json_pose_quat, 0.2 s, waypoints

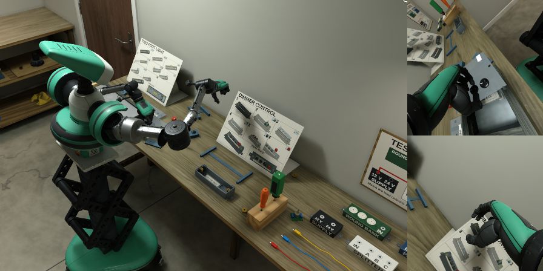R 597 -281 1162, 35 -3 -94, 88 35 32, 45, tips 15 17 125, 24 76 126, 6 77 125, -10 40 66, -21 39 59. L 347 41 935, 8 5 -100, -7 100 5, 11, tips 17 -29 105, 18 -65 106, 6 -44 67, -10 -40 59, -21 -40 54. Base. Camera -596 -1443 2232, 53 57 -62, 74 -67 2
{"right": {"position": [0.597, -0.281, 1.162], "rotation": [0.153, 0.564, 0.806, 0.089], "gripper": 0.045, "thumb": [0.015, 0.017, 0.125], "index": [0.024, 0.076, 0.126], "middle": [0.006, 0.077, 0.125], "ring": [-0.010, 0.040, 0.066], "little": [-0.021, 0.039, 0.059]}, "left": {"position": [0.347, 0.041, 0.935], "rotation": [0.039, -0.035, 0.998, 0.025], "gripper": 0.011, "thumb": [0.017, -0.029, 0.105], "index": [0.018, -0.065, 0.106], "middle": [0.006, -0.044, 0.067], "ring": [-0.010, -0.040, 0.059], "little": [-0.021, -0.040, 0.054]}, "base": [0.000, 0.000, 0.000]}

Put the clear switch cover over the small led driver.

{"right": {"position": [0.597, -0.281, 1.161], "thumb": [0.015, 0.016, 0.125]}, "left": {"position": [0.348, 0.041, 0.936], "rotation": [0.038, -0.036, 0.998, 0.026], "gripper": 0.012, "thumb": [0.017, -0.027, 0.106], "index": [0.018, -0.066, 0.106], "middle": [0.006, -0.044, 0.068], "ring": [-0.010, -0.040, 0.061], "little": [-0.021, -0.040, 0.055]}}
